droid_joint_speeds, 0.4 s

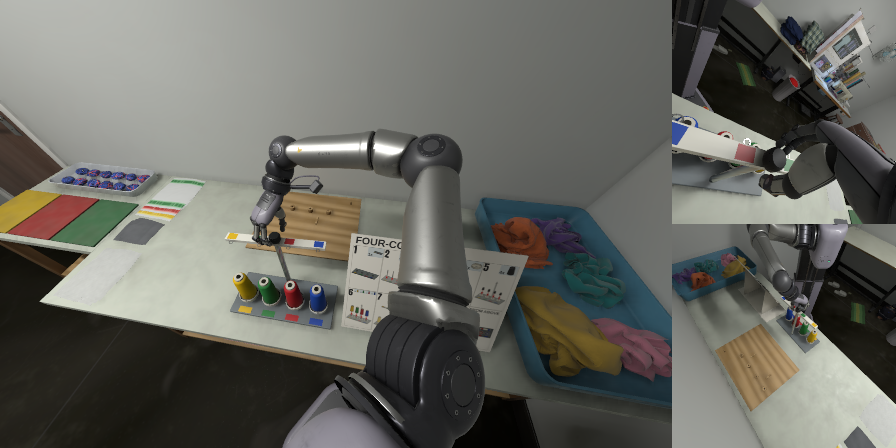R joints 129 57 43 92 148 71 95, 461 -200 274, 0 -1 -100, -15 99 -1, 38, tips 13 14 105, 20 64 105, 6 64 105, -9 34 55. Torso joints 824. Base. Head -45 49. Camera 106 -59 714, 46 -47 -75, -71 -70 0

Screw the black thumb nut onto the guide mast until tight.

[-0.36, -0.61, 0.24, -0.55, -0.28, 1.08, -1.67, 0.53, 0.000, 0.000, 0.000, 0.000, 0.000, 0.000, 0.000, 0.000, 0.000, 0.000, 0.000, 0.000, 0.000, 0.000, 0.000, 0.000, 0.00, 0.00]
